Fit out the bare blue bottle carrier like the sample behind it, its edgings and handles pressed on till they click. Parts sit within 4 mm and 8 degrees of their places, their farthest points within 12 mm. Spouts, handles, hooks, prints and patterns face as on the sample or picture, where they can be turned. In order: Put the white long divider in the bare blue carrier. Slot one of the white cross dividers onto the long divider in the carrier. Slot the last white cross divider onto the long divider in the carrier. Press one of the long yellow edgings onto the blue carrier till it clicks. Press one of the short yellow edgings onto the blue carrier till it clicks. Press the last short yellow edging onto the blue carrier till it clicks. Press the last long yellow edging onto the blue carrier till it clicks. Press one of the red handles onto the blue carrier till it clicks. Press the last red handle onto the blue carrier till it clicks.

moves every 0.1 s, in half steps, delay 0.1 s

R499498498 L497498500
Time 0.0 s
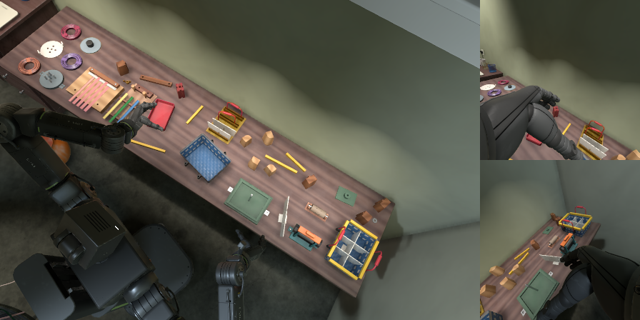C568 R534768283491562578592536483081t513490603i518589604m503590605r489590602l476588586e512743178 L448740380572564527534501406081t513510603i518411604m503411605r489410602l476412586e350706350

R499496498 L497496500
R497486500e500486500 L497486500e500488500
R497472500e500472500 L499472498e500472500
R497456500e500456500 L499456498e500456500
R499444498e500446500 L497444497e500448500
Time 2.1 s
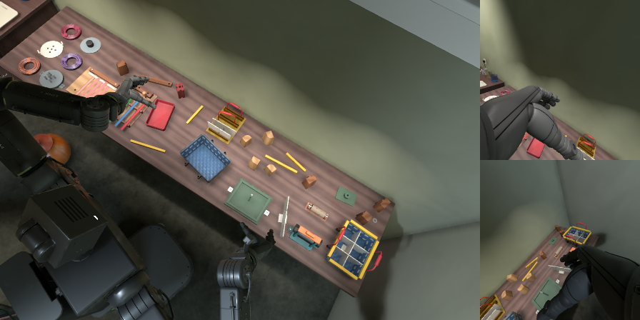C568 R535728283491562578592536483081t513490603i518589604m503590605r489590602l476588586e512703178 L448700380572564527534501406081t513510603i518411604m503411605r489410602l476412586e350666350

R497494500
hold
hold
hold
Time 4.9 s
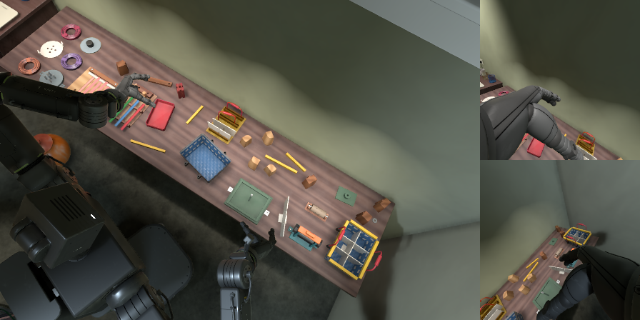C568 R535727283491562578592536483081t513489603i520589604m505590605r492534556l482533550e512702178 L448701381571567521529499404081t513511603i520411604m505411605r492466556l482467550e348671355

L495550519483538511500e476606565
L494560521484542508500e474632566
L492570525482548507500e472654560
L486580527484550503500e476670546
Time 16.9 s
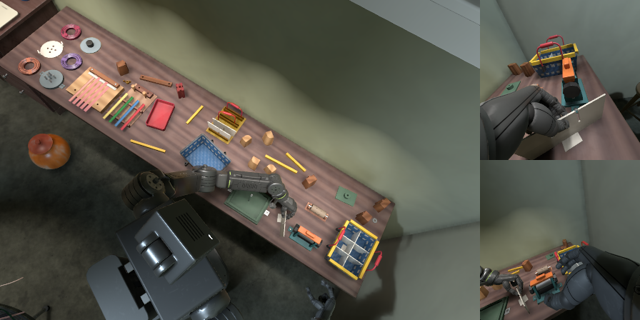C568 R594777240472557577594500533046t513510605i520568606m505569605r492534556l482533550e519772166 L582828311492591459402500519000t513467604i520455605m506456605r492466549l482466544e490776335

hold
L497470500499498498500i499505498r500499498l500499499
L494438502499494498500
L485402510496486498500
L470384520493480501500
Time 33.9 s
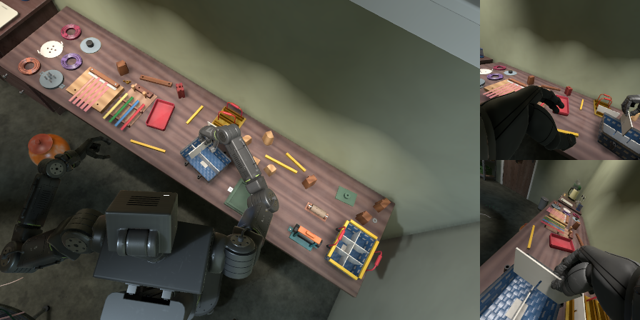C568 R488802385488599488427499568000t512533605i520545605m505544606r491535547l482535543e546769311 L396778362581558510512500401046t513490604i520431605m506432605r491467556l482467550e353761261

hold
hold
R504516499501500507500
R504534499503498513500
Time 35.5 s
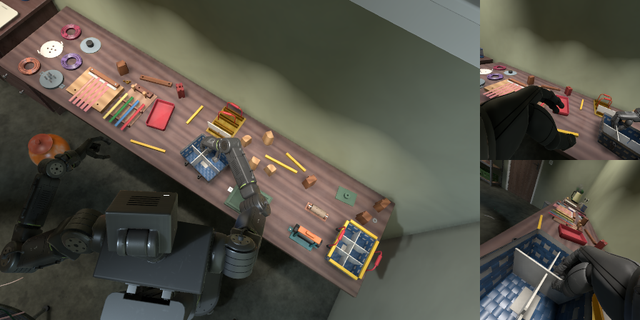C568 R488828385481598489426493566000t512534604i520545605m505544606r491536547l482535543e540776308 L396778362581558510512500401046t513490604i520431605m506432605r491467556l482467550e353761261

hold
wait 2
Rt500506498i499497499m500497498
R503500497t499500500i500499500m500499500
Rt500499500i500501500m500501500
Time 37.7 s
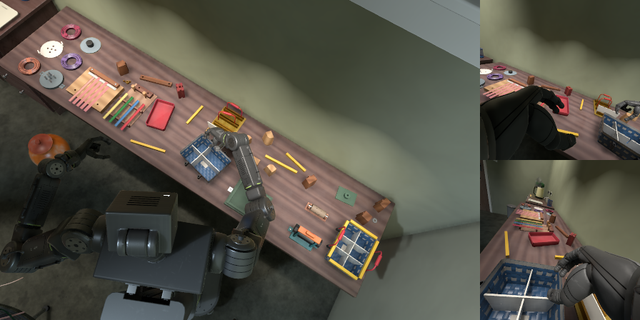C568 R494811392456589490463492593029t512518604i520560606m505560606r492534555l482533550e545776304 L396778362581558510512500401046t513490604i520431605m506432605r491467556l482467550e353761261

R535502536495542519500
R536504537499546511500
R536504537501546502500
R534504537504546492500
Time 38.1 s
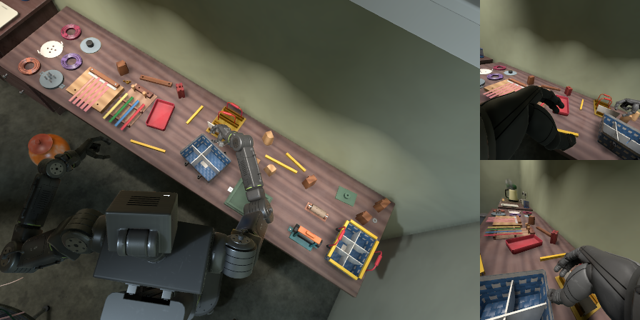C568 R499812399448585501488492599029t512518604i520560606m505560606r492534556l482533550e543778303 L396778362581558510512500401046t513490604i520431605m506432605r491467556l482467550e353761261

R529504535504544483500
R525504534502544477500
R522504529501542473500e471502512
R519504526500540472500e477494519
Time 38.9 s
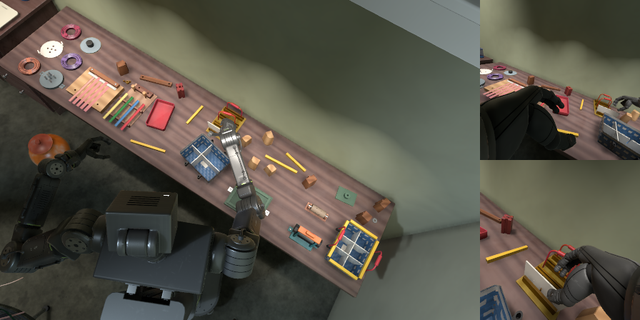C568 R507814410478596519534490594029t512518604i520560606m505560606r492534556l482533550e534777308 L396778362581558510512500401046t513490604i520431605m506432605r491467556l482467550e353761261

R509510511495538481500
R505510506497534487500
R504506502498528491500
hold
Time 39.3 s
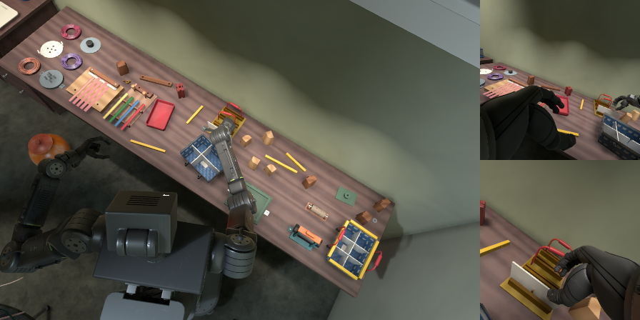C568 R509816412490598519551488585029t512518604i520560606m505560606r492534556l482533550e527776311 L396778362581558510512500401046t513490604i520431605m506432605r491467556l482467550e353761261

hold
hold
hold
R502526499t501505500i500494500m500494500
R502550499501502502500
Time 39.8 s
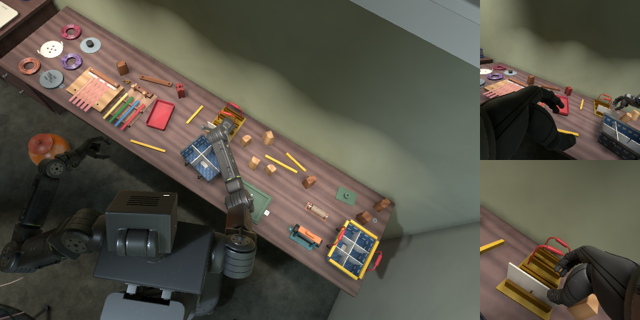C568 R509817412492598519554488584029t512518604i520560606m505560606r492534556l482533550e525776312 L396778362581558510512500401046t513490604i520431605m506432605r491467556l482467550e353761261

R500562497i500494500m500494500
R500554497t500504500i500494499m500494499
R500534497t500504500i500494500m500494500
Ri500494500m500494500
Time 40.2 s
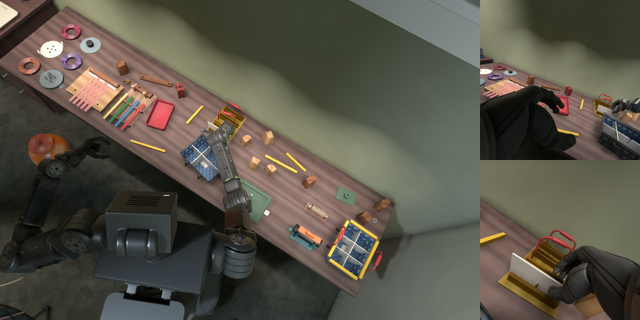C568 R509826412491598520555488583016t513524604i520552605m505552605r492534556l482533550e523776312 L396778362581558510512500401046t513490604i520431605m506432605r491467556l482467550e353761261

Rt500504500i500495500m500495500
Rt500504500i500494500m500494500
Rt500504500i500494500m500494500
Rt500505500
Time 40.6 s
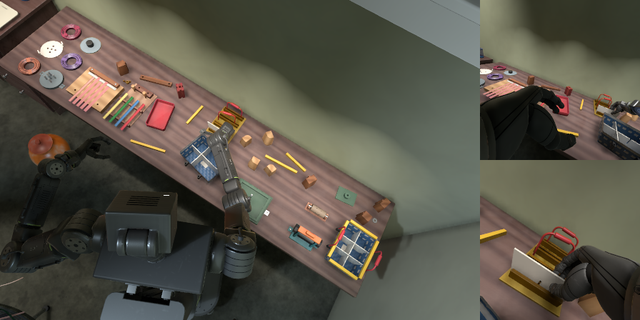C568 R509827412491598520554488583005t513528604i520546606m505545606r492534556l482533550e523776312 L396778362581558510512500401046t513490604i520431605m506432605r491467556l482467550e353761261

Rt500505500m500499499
Rt500505500i499498499
Rt500503499i499495498m500496498
Rt500507497i498493497m500493497r500500498l500500499
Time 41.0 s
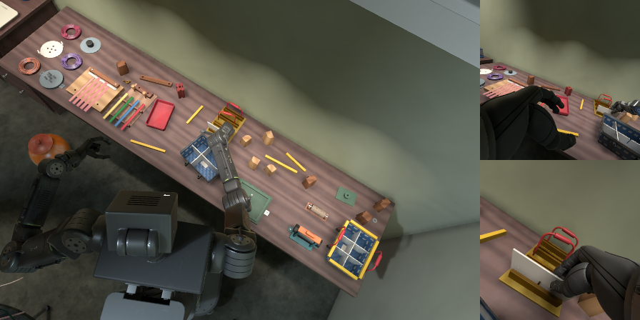C568 R509827412491598520555488583000t513532605i521544606m505545606r492534556l482533550e523776312 L396778362581558510512500401046t513490604i520431605m506432605r491467556l482467550e353761261

Rt501511495i497491496m500491496l501500498
Ri497491497r500500497
Rm499493497l501501498
Ri498492497r500500498l501500498
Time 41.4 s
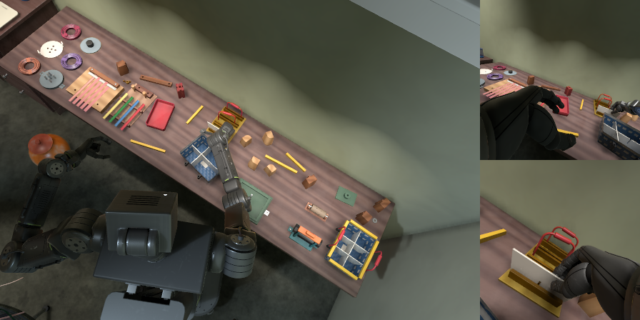C568 R509827412491598520555488583000t513532604i520543606m506543605r492534553l482533548e523776312 L396778362581558510512500401046t513490604i520431605m506432605r491467556l482467550e353761261

R502482496r500500498
R502454496r500500498l500500498
R499420493500490500500
R500392487500476500500t501512496i498495498m499495497r500500498l500500498e546498496
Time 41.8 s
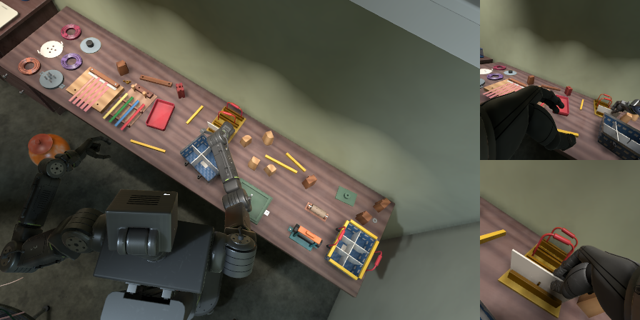C568 R509824412491598519554488583000t513531604i521541605m505542605r492534551l483533546e524776311 L396778363581558510512500401046t513490604i520431605m506432605r491467556l482467550e353761261

R499384483500462500500e567492499
R498388476499454498500e584482500
R493400467497450500500t503514495i499498499r500501498l500501499e581482497
R488412455497450500500e573484491
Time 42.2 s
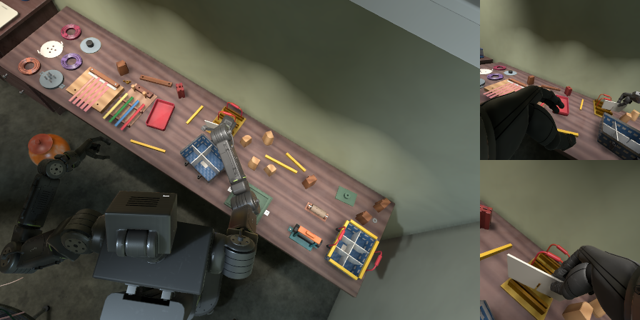C568 R508805409488598517536488592000t512530604i520540605m505542605r492533549l482533544e537775310 L396778362581558510512500401046t513490604i520431605m506432605r491467556l482467550e353761261

R486426446498450501500
R486438439498450501500
R485452435498448501500
R485464432498448501500
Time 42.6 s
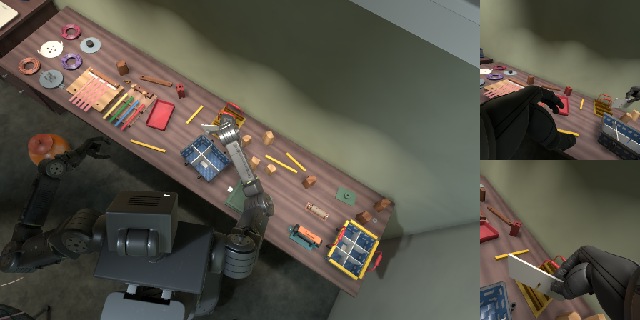C568 R505793400484598513508489599000t512530604i520540605m505542605r492534548l482534544e547773307 L396778362581558510512500401046t513490604i520431605m506432605r491467556l482467550e353761261

R485476432498450501500
R485488432497450503500
R485500435497450503500
R486510436497450500500
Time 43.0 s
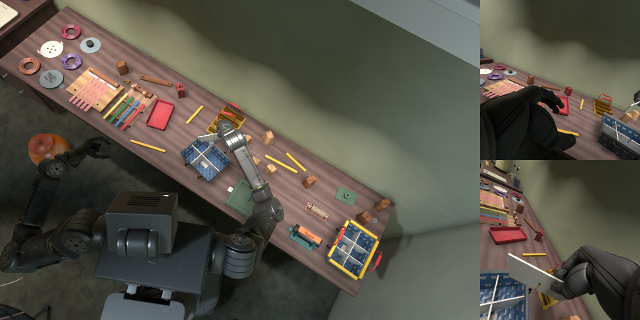C568 R502789389481598507479489597000t512530604i520540605m505542605r492534548l482534544e555773302 L396778362581558510512500401046t513490604i520431605m506432605r491467556l482467550e353761261

R485522442497450500500
R488530448498450501500
R490540456497452503500
R493546467498454501500
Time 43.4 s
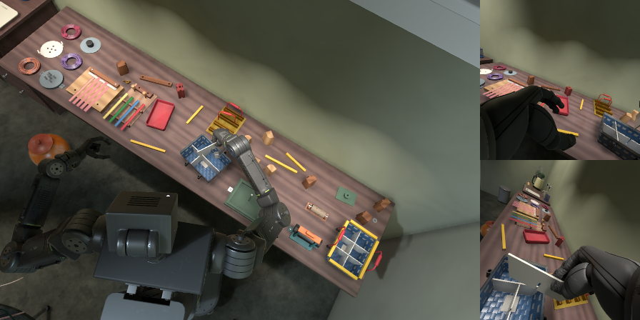C568 R500793379480598500452490587000t512530604i520540605m505542605r492534548l482534544e559772298 L396778362581558510512500401046t513490604i520431605m506432605r491467556l482467550e353761261

R495548475498458501500
R498542486498466501500
R499530493498476501500
R500516497
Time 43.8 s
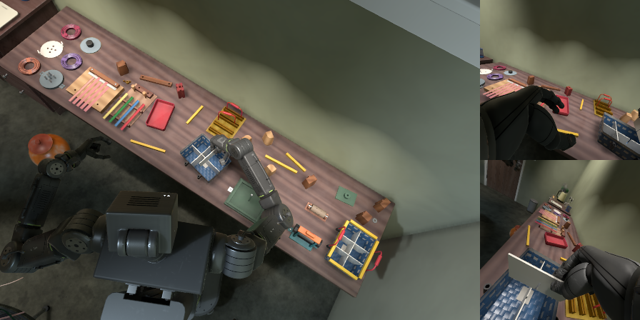C568 R499801375481598494433491574000t512530604i520540605m505542605r492534548l482534544e560772298 L396778362581558510512500401046t513490604i520431605m506432605r491467556l482467550e353761261

hold
hold
hold
R500508500493508498500
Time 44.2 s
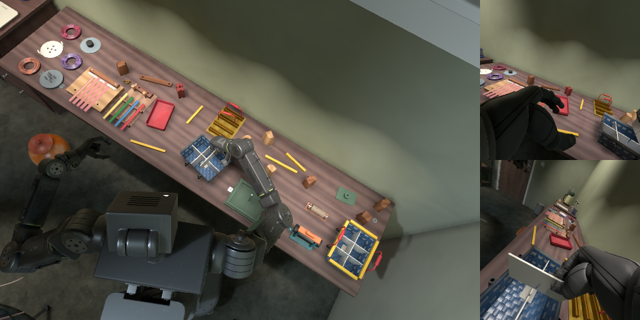C568 R499802375480598493431491571000t512530604i520540605m505542605r492534548l482534544e559772298 L396778362581558510512500401046t513490604i520431605m506432605r491467556l482467550e353761261

R498520501488516495500
R498534501
R499542498493508498500
R500548497
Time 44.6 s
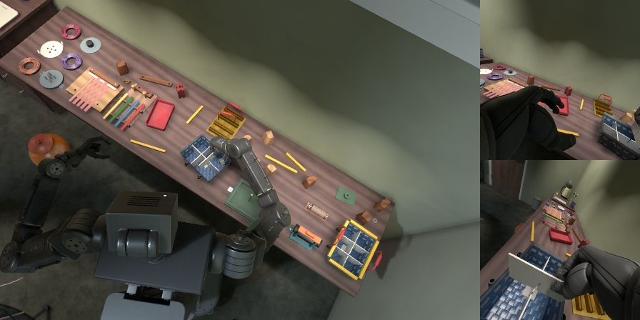C568 R498807376482598489435497576000t512530604i520540605m505542605r492534548l482534544e558773299 L396778362581558510512500401046t513490604i520431605m506432605r491467556l482467550e353761261

R502550496
R503552497
R502550499
R502550499
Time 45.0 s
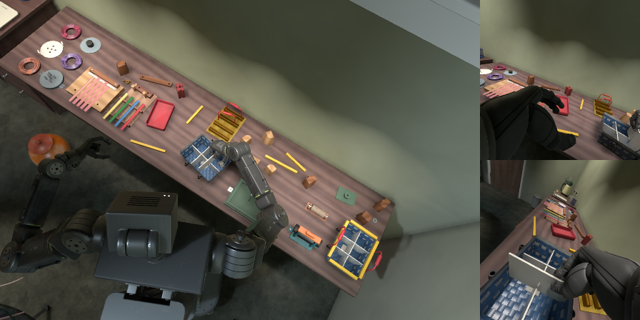C568 R498816375482598488436497576000t512530604i520541605m505542605r492534548l482534544e556775297 L396778362581558510512500401046t513490604i520431605m506432605r491467556l482467550e353761261

R500550500
R500550497
R500546497
R500540497
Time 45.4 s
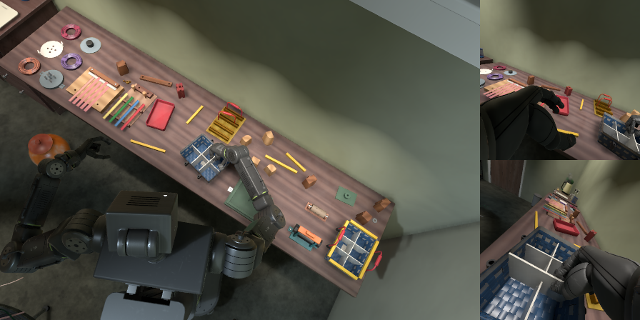C568 R498825376482598488436497576000t512530604i520541605m505542605r492534548l482534544e553777297 L396778362581558510512500401046t513490604i520431605m506432605r491467556l482467550e353761261

R502532499
Rt503514495i499498499r500501499l500501499
R502508499
hold
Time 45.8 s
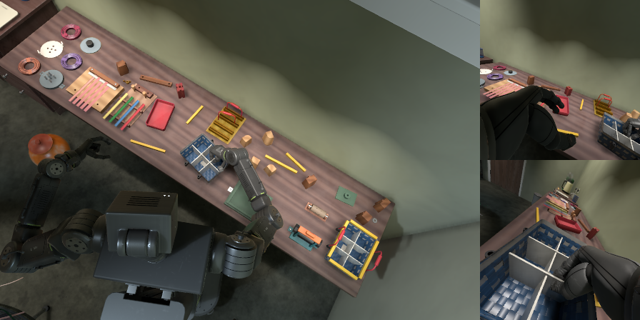C568 R498829376482598489436497576000t512531604i520541605m505542605r492535547l482535543e552778297 L396778362581558510512500401046t513490604i520431605m506432605r491467556l482467550e353761261

hold
hold
Rt502507498i500499500m500498499 L513500515501504507500t500499500i499501500m500501500
R503500497t499500500i500501500m500499500 L527502535502510514500t500494500i499503500m500503499r500500499
R502498499t500499500m500501500 L546512561502514524500t500498500m500502500r500499500
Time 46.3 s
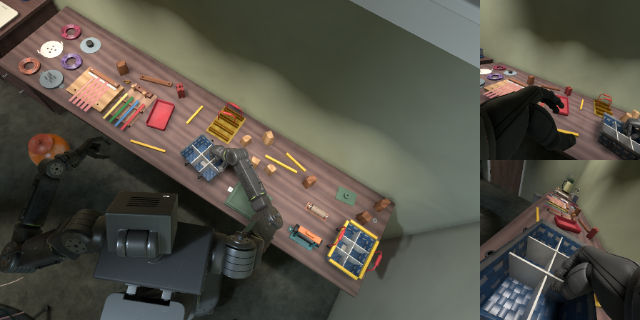C568 R498829376482598489436497576000t513531604i520541605m505543605r492535547l482535543e552778297 L397778363580559509511500401045t513490604i520432605m506432605r491467556l482467550e352760264

R502496499t500498500i500502501m500502500 L557524578503518529500t500497500i500501500
R502494499t500498500i500503501m500503500 L562538587503518531500t500494499i500504500m500504500r500500499l501500499
R502486496t500498500i501507502m500503500 L562552587503518534500t500499500i500501500m500501500r501500500l501500500
R502462496t501492500i500514500m500510500r500499503l500499503 L557566580504518536500t500494499i500503500m500503499r500500499l500500499
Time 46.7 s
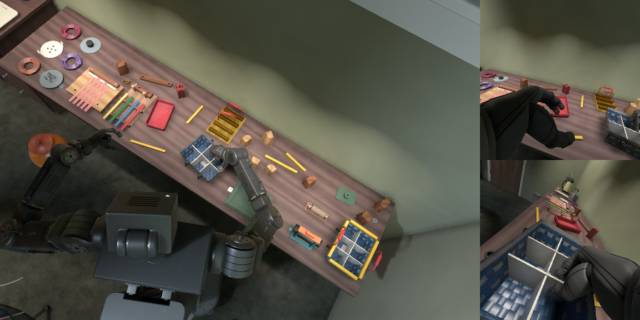C568 R498828376482598488436497577003t512528605i520543606m505545605r492535547l482535543e552778297 L406784376571571502500502400036t513484604i520435605m506436605r491466555l482467550e349757285

R502434496500502500500t501487500i500516500m500515500 L553580573504520536500t500502500i500499500m500499500r500500501l500500501
R509404495498510507500t500483500i500518499m500517500r500499506l500498505 L548592561505520535500
R517384489497520515500t500486500i500517499m500516500 L544602552504520533500i500499500
R533376480496530524500t500492500i500511499l500500503 L536610540504518533500
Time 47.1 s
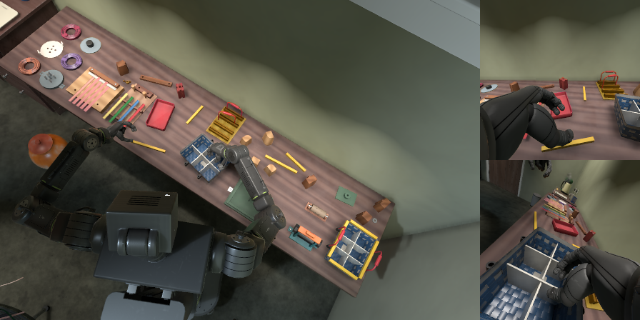C568 R499817375480597489438496579034t512514605i520561606m505561605r492534552l482533547e557775296 L414798389555583496488503401037t513485604i520435605m506435605r492466556l482467550e358764300

R550380469495536528500t500498500r500500503l501500503 L530614530503518531500
R569392458493538529500t500501500 L524612519503516531500
R586404450493538529500 L517606512502516527500
R598418442493538529500 L511588507502512522500
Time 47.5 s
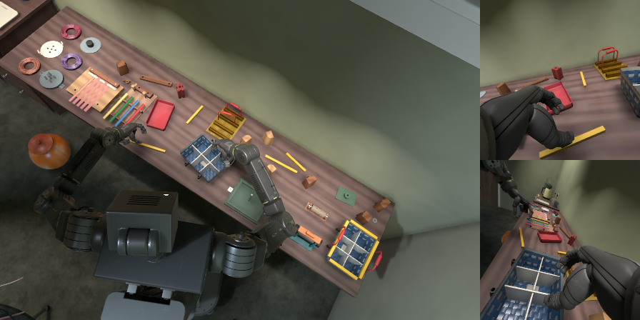C568 R507797371464593492457490590046t513510605i520569605m505568605r492534555l482533550e567772286 L418817394539592492477501403038t513485604i520435605m506435605r492466556l482467550e367770307

R607430437496538529500 L507568502503510516500
R613442432496538529500 L503540500
R617452428493536529500 L502520499
R617460428493536529500
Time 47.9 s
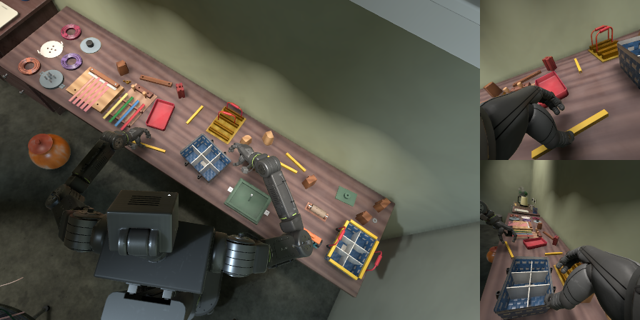C568 R524785361448585500480487597046t513510605i520569605m505568605r492534555l483533550e579765267 L419829395531595491472500404038t513485604i520435605m506435605r492466556l482467550e371773308

R617468428493536529500
R614476431495538528500
R610482435495538528500
R599488441493538529500
